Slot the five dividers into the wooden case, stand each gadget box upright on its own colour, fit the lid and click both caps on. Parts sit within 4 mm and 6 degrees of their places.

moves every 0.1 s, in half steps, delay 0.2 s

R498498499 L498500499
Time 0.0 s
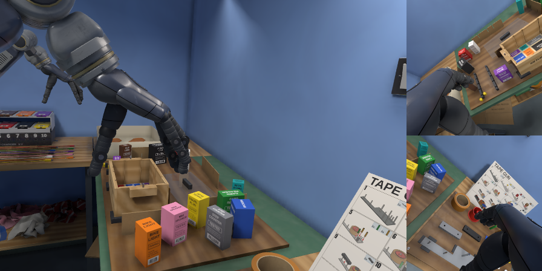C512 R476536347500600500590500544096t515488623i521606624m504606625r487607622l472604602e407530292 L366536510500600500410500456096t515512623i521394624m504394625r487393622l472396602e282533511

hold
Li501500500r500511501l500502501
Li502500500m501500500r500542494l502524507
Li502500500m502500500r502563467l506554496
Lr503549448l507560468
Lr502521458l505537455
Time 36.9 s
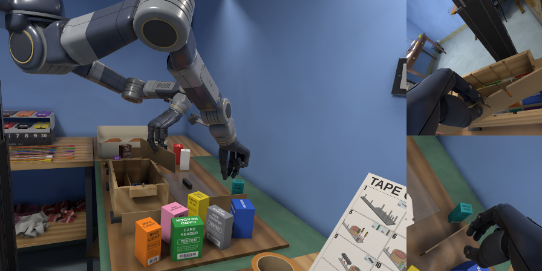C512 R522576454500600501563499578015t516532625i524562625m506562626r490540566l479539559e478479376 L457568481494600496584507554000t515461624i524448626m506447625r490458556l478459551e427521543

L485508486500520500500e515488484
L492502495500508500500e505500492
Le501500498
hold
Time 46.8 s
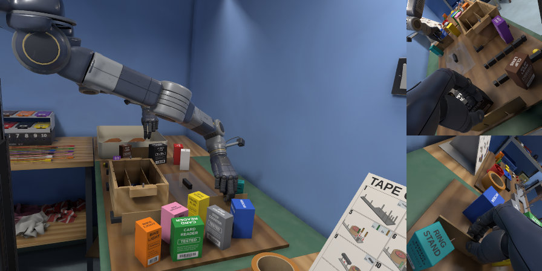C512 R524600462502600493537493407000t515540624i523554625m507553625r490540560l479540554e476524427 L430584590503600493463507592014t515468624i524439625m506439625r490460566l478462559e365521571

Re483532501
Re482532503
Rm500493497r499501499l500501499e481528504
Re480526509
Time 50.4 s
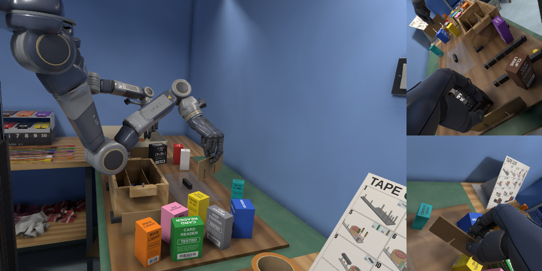C512 R506567462507600497592493461000t515540624i523553625m506553625r490542556l478541551e430564427 L430584590503600493463507592014t515468624i524439625m506439625r490460566l478462559e366522571

R451500495500442500500
R451500495500442500500
R454498494500442500500
R454498494502442501500
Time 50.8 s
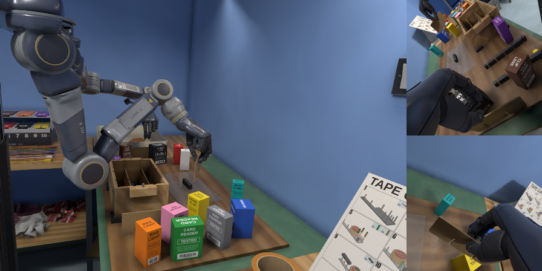C512 R494567461508600500599492510000t515540624i523553625m506553625r490543556l478541551e422569415 L430584590503600493463507592014t515468624i524439625m506439625r490460566l478462559e366522571

R453500496502442501500
R453500496500442500500
R453500496500442500500
R454500494499440502500
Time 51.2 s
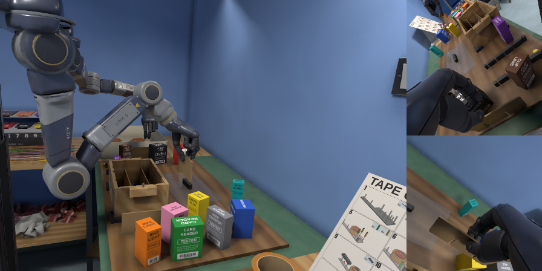C512 R483567461507600504585492553000t515540624i523553625m506553625r490543556l478541551e415570408 L430584590503600493463507592014t515468624i524439625m506439625r490460566l478462559e366522571

R454500494499440502500
R453500496500442500500
R451500495500442500500
R451500495500440500500
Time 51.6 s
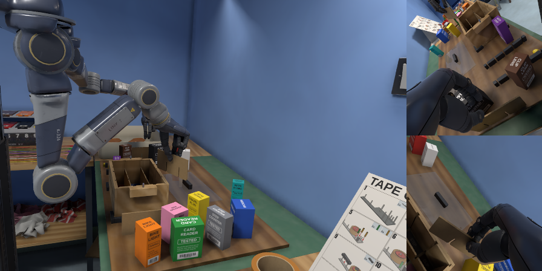C512 R474567460505600505558493581000t515540624i523553625m506553625r490543556l478541551e412570405 L430584590503600493463507592014t515468624i524439625m506439625r490460566l478462559e366522571

R453500496502440501500
R454500497501442503500
R454500497499442502500
R454500497500442500500
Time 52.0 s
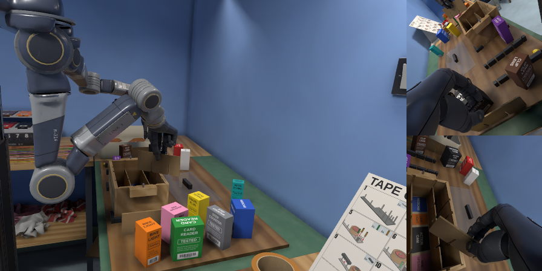C512 R464567460502600507516493598000t515540624i523553625m506553625r490543556l478541551e413570406 L430584590503600493463507592014t515468624i524439625m506439625r490460566l478462559e366522571

R456502496500444500500
R463506495500454500500
R473510497499468502500e511498490
R485508498499482502500e510500485
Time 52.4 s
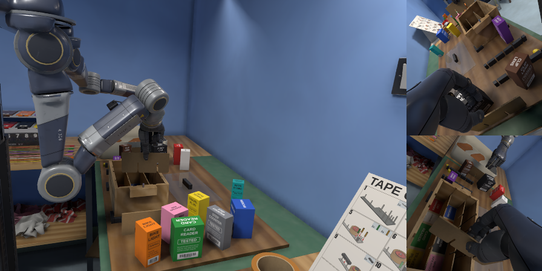C512 R453568460499600507469493595000t515540624i523553625m506553625r490543556l478541551e416570408 L430584590503600493463507592014t515468624i524439625m506439625r490460566l478462559e366521571

hold
hold
hold
R498498496
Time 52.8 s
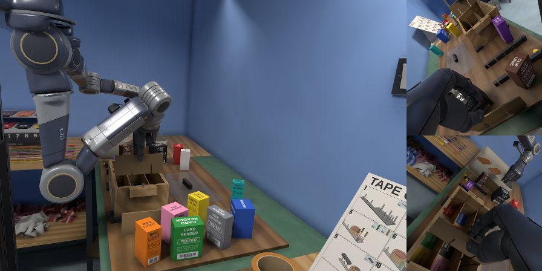C512 R451569460498600506462494592000t515540624i523553625m506553625r490543556l478541551e417570406 L430584590503600493463507592014t515468624i524439625m506439625r490460566l478462559e366521571

Re504500493
Re509500486
Re510500485
Re511500483
Re511498483
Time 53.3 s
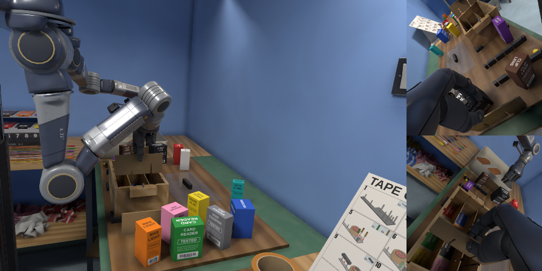C512 R451569460498600506462494592000t515540624i523553625m506553625r490543556l478541551e418570403 L430584590503600493463507592014t515468624i524439625m506439625r490460566l478462559e366521571

Re511498483
Re512498481
Re514496478
Re515496476
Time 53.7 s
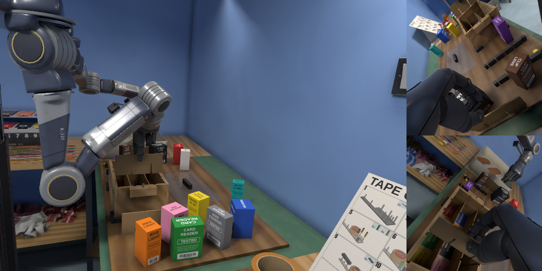C512 R451569460498600506462494592000t515540624i523553625m506553625r490543556l478541551e420570399 L430584590503600493463507592014t515468624i524439625m506439625r490460566l478462559e366521571

Re517494473
Re520494468
Re522490465
R498498499e526488459
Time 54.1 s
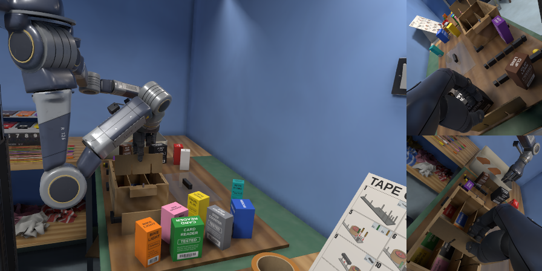C512 R451569460498600506462494592000t515540624i523553625m506553625r490543556l478541551e424569393 L430584590503600493463507592014t515468624i524439625m506439625r490460566l478462559e366521571

Re531484455
R499500497e535480449
R499500497502500501500e540472445
Re544466442
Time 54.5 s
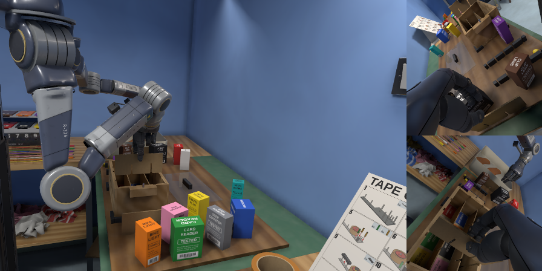C512 R451569460498600506462494592000t515540624i523553625m506553625r490543556l478541551e430565384 L430584590503600493463507592014t515468624i524439625m506439625r490460566l478462559e366521571

Rt502514495i499494498e546458442
Re550452444
Re545450451
hold
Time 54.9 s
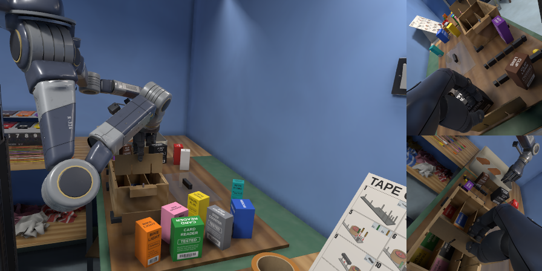C512 R451569460497600506462493592000t515540624i524553626m506553625r490543556l478541551e441556371 L430584590503600493463507592014t515468624i524439625m506439625r490460566l478462559e366521571

Re508490491
hold
hold
R499512497502494501500 L499514497500498500500
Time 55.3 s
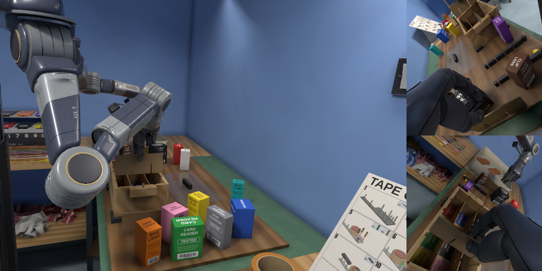C512 R451569460497600506462493592000t515540624i524553626m506553625r490543556l478541551e444551367 L430584590503600493463507592014t515468624i524439625m506439625r490460566l478462559e366521571

R501524498502490504500 L499530497
R501528498 L499536497
R501532498 L499536497
R499540497 L499536497502500501500
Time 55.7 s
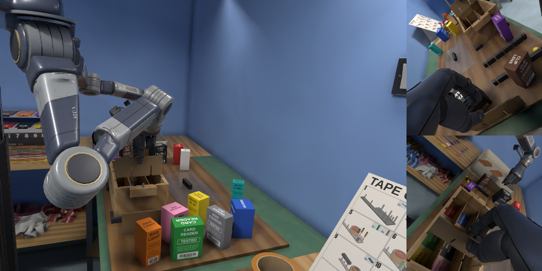C512 R451573460495600507458492590000t515540624i524553626m506553625r490543556l478541551e443553367 L430588590503600493462507592014t515468624i524439625m506439625r490460566l478462559e367524570

R498548496 L498534499
R499552497 L497532498
R498552499 L499528497
R499552497 L500516496
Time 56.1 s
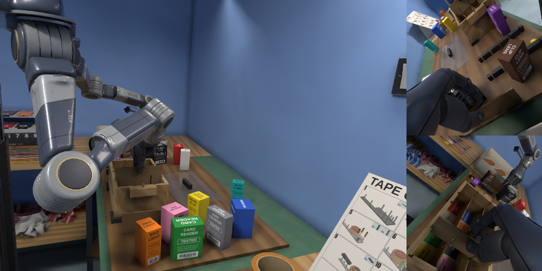C512 R451583460495600507458491590000t515540624i524553626m506553625r490543556l478541551e437555367 L430597590502600494462507592014t515468624i524439625m506439625r490460566l478462559e370527569

R499552497 L499504497500500500500
R499544497
R499534497
R499518497 L499498497
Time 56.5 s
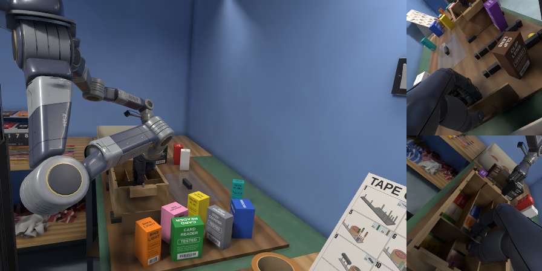C512 R451594460495600507458492590000t515540624i524553626m506553625r490543556l478541551e433557367 L430600590502600493462507592014t515468624i524439625m506439625r490460566l478462559e372528568

hold
hold
Rt501510496i499495498m500495498 Lt500496500i500504500m500504500
Rt500504499i500498499m500498499 Lt500495500i500505500
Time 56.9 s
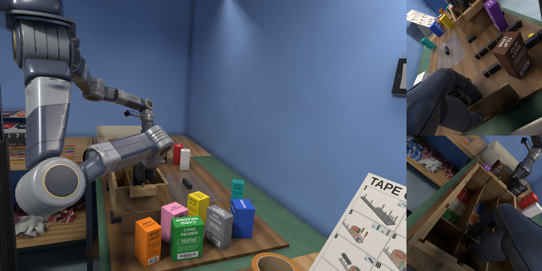C512 R452598460495600507458492590000t515540624i524553626m506553625r490543556l478541551e432557367 L430600590502600493462507592014t515468624i524439625m506439625r490460566l478462559e372528568

Rt500499500i500501500m500501500 Lt500495500i500506500m500505500
Rt500498500i500502500m500502500 Lt500495500i500506500m500505500
Rt500497500i500503500m500503500 Lt500495500i500506500m500505500
Rt500496500i500504500m500504500 Lt500495500m500505500
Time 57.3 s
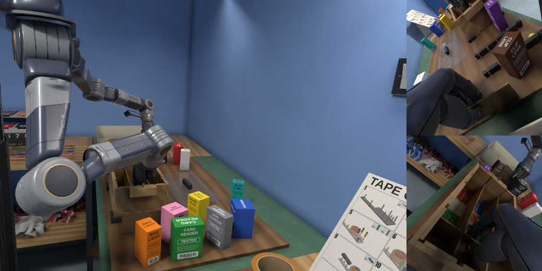C512 R452598460495600507458492590002t515538625i524555626m507554626r490543556l478541551e432557367 L430600590502600493462507592002t515462624i524445626m506444625r490460566l478462559e372528568

Rt500495500i500506500m500507500r500500503l500499502 Lt501495498i499503498m500501499r500500499
Rt500496500r500499503l500498505 Lt501490495i498505497m500503497r500500497l501499498
Rr500498507l501498505 Lt502485493i498507496m499505496
Rr500499503l501498503 Lt502486495i498506497r500500497l501499497
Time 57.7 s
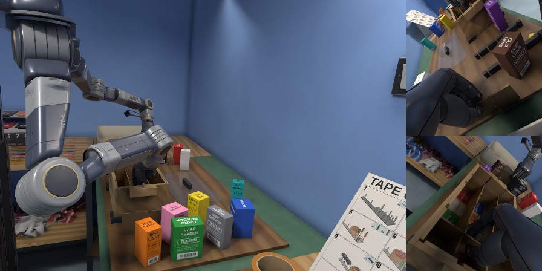C512 R452598460495600507458492590013t515533624i524561626m507561626r490542558l478540553e432557367 L430600590502600493462507592000t515461624i524447625m507446625r490460565l479461559e372528568

R498496499r500500502l501499503 L499494497t502487496r500500497
R499474497r500500502 L499470497r500500497l500500498e490484508
R498448496 L498442499i498507498r500500497l500500498e479476510
R498422496500496500500r500500502l500500501 L497416498e473468513
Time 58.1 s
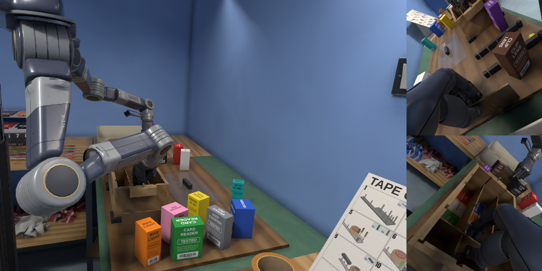C512 R452594460495600507458492590015t515532624i524562626m507562626r490541563l479538558e433557367 L430596590502600494462507592000t515460624i523447625m506446625r490460561l479460555e370527569

R502410494500488500500r500500502l500501501 L499400494r500499497l500499498e471462512
R504426486499470502500 L500396481e469462511
R508454479498452503500r500500502 L502402463e465470506
R511476479498442503500r500499501 L505424437r500499498l500499498e461486499
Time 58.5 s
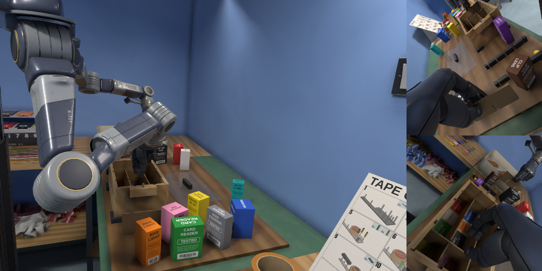C512 R452578458494600506448492585015t515532624i524562626m507562626r490541565l479539559e443552368 L430577589502600494462507592000t515460624i523447626m506446625r490459558l478460553e363519572

R511490479498440503500 L506450412e459500493
R509498478498440503500 L509472397e464512489
R508500477497440501500 L507488391r499499499e473520487
R508500477496442500500e554460534 L507496391e480522487
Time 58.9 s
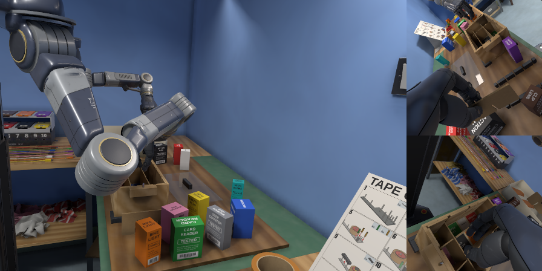C512 R454575454490600500416491553015t515532624i524562626m507562626r490540566l479539559e459544373 L431565571502600494462506592000t515460624i523447626m506446625r490458556l478459551e354518570

R508502477496442500500e561440531 L507500391e486520489
R507502478497440501500e566420530 L509500392e492520490
R508502479497440501500e565412536 L510500390e500520493
R509502478496442500500e556412542 L509500392e508516495
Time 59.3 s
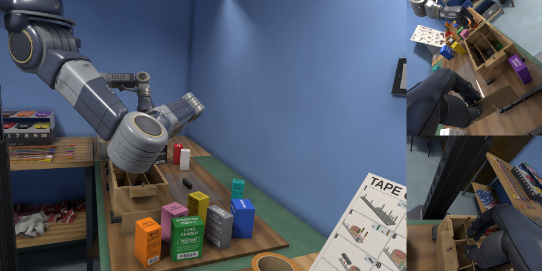C512 R456575449491599493401492510015t515532624i524562626m507562626r490540566l479539559e472531380 L433565547502600494462506592000t515460624i523447626m506446625r489457556l478458551e350522568

R508500477496442500500e544418547 L507500391e513514499
R506500475497442498500e535426550 L507500391e522514499
R505500477497440498500e528426553 L507500391e532514501
R505500477497440498500e521436553 L507500391e541514502
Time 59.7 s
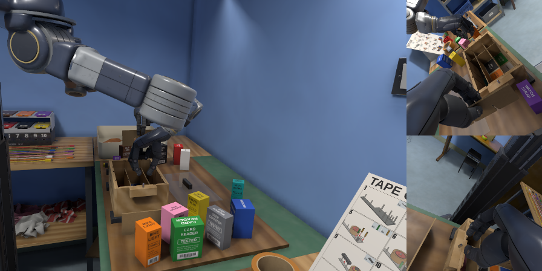C512 R459576444497599487406492466015t515532624i524562626m507562626r490540566l479539559e482513389 L436565523502600494462506592000t515460624i523447626m506446625r489457556l478458551e353526567

R507502478497442498500e512446548 L508500394e552512504
R508502477498442496500e507452545 L507502396e560512502
R506500475498440496500e504464535 L506506400t501488495m500505498e565516498
R506500475498440496500e502478527 L505516425e549518493
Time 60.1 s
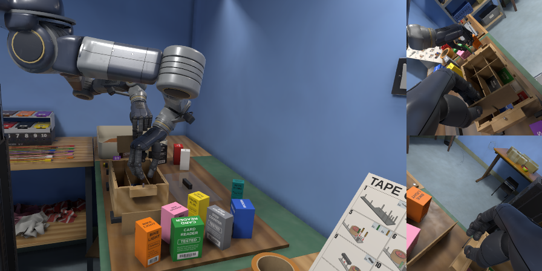C512 R461576438506599485436493424015t515532624i524562626m507562626r490540566l479539559e485500400 L438566497502600494462506592000t515460624i523447626m506446625r489457556l478458551e365528568

R506500475498442496500e502484520 L502522452e529518492
R506500475499442497500e499482516 L501514477499500497500e512510496
R506500475499442497500e500480512 Le501504498
R505500477500442496500e499482509 L497500501
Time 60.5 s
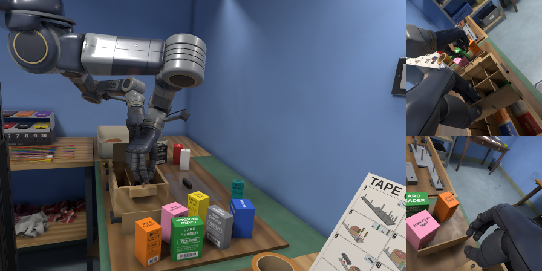C512 R463576434514598488471493405015t515532624i524562626m507562626r490540566l479539559e486495405 L439569488503600494462507592000t514460624i523447626m506446625r489457556l478458551e373531567

R506502475500442496500e498480511
R507510474500442496500
R506520475500446496500
R503530483499464497500
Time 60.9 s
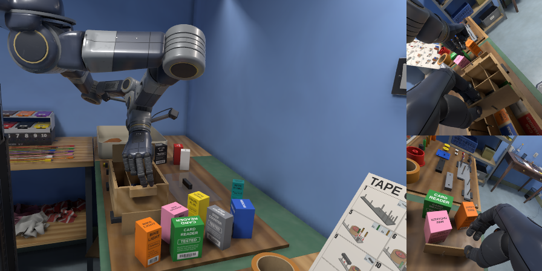C512 R465577429520598497516493402015t515532624i524562626m507562626r490540566l479539559e486491406 L439569488503600493462507592000t514460624i523447626m506446625r489457556l478458551e372531566

R501534491501482498500
R499522497501492498500
R498506499
hold
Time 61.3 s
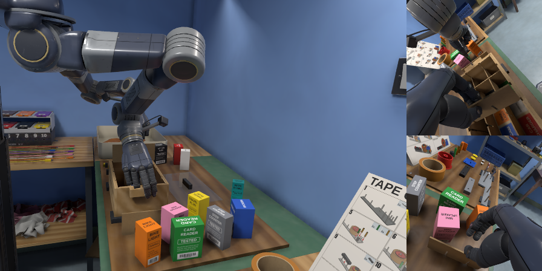C512 R466583427522598501534493406015t515532624i524562626m507562626r490540566l479539559e486493408 L439569488503600493462507592000t514460624i523447626m506446625r489457556l478458551e372531566

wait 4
L498500499
hold
hold
R500522500 L499510502494494501500
R500546500 L499520502489490502500
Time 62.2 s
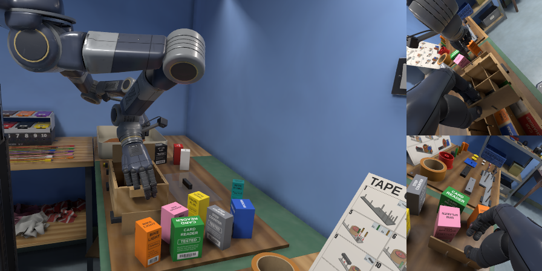C512 R466584427522597501534493406015t515532624i524562626m507562626r490540566l479539559e486493408 L439569488503600493462507592000t514460624i523447626m506446625r489457556l478458551e372531566

R500556500 L497522501492492502500
R500552500500502500500 L496524500
R498546499 L498532499
R498536499 L498538499
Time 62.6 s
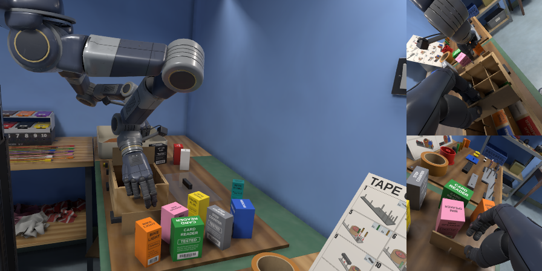C512 R466595427522598501533493406015t515532624i524562626m507562626r490540566l479539559e485502411 L438574489502599488457512590000t514460624i523447626m506446625r489457556l478458551e367535564

R498520499 L498542496
L498544499
L498544499
L498546499
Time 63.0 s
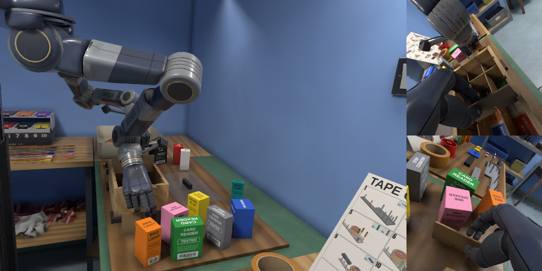C512 R466600427522598500533493406015t515532624i524562626m507562626r490540566l479539559e484505412 L438583488502599488457512590000t514460624i523447626m506446625r489457556l478458551e365538562

L498546499
L498544499
R498500499 L498538499
L497528498
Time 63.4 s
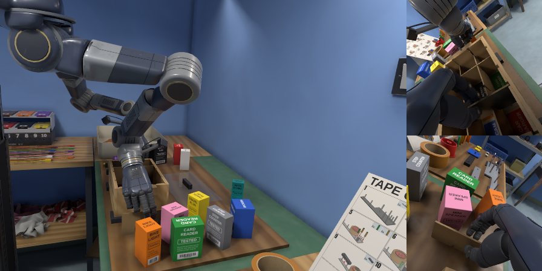C512 R466600427522598501533493406015t515532624i524562626m507562626r490540566l479539559e484505412 L438594489502599488457512590000t514460624i523447626m506446625r489457556l478458551e363541559

L497514498
hold
hold
Rt500505500i500494500m500494500 Lt501494499i500504499m500503499
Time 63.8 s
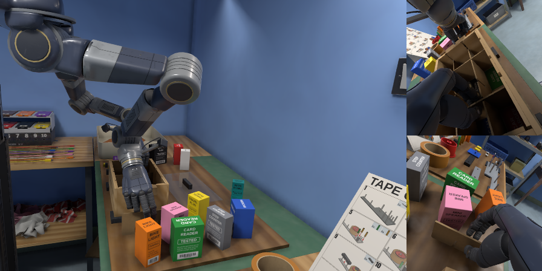C512 R466600427522598501533493406015t515532624i524562626m507562626r490540566l479539559e484505412 L438598488502599488457512590000t514460624i523447626m506446625r489457556l478458551e363542558

Lt501500500i500501500m500501500
Rt500505500i500494500m500494500 Lt500501500i500498500m500498500
Rt500505500i500494500m500494500 Lt500502500i500497500m500497500
Rt500505500i500494500m500494500 Lt500503500i500496500m500496500
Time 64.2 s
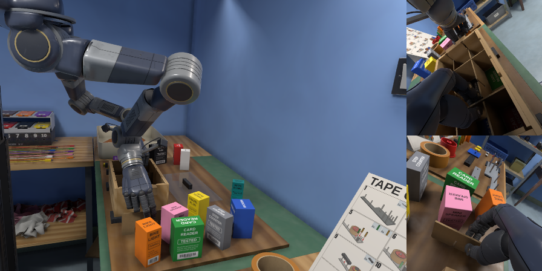C512 R466600427522598501533493406004t515537625i524556626m507556626r490540566l479539559e484505412 L438598488502599488457512590001t514462624i523447626m506445625r489457556l478458551e363542558

Lt500508500i499490500m500492500r500501502l500501501
Rt501506498i499497498m499497498 Lt500516500i500483499m500485500r501503503l501503503
Rt501512495i498495497m499496496r500500497l500500498 Lt501523500i500480499m500478500r500502506l501502505
Rt502516493i498494496m499494495l501500497 Lt501526500i501475500m500475500r500501504l501501503
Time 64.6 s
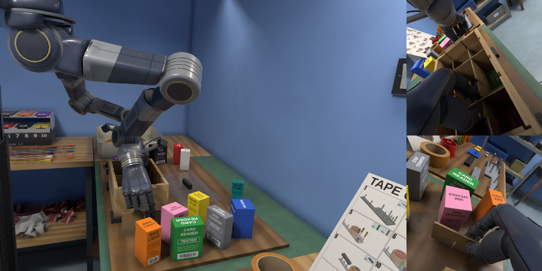C512 R466600427522598501533493406000t515538625i524552626m506553626r490540566l479539559e484505412 L438598488502599488457512590027t514474624i523432625m506432625r490460559l478461553e363542558

Rt502515494i498493497r500500497 Lt500527500i500474500m500475500l500500502
Rm499493497r500500497l501501498 Lt500517500i500482500r500500502l500500502
Rr500500497l500500498
Rr500500497l500500498 Lr500500502l501500502
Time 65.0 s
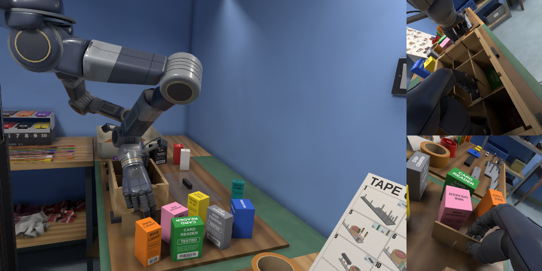C512 R466600427522598501533493406000t515540624i524553625m506553625r490540562l479540556e484505412 L438598488502599488457512590082t515502625i523405625m506405625r490460562l478461556e363542558

Rr500500497l500500498 Lm500499500r500500502l501500502
R498484499 L500484500r500500502
R498460499r500501498l500501498 L500458500r500500502l500500501
R498434499 L498432499l500500501e512480522
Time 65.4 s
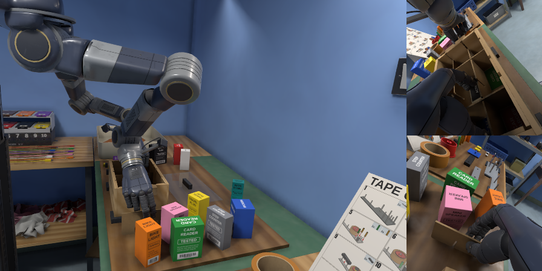C512 R466597427522598500533493406000t515540624i524553625m505553625r491540559l479540553e485504412 L438596489502599488457512590086t515504624i523403625m506403625r490460565l479461559e363542559

R498412499e506432480 L497410501e511486516
R499400502500504500500t501514495i498492497r499501499l500501499e501424479 L499406521502486501500e495468523
R496398507500512500500 L502424553503468499500
R490412515500526500500e493434496 L505450581503454499500
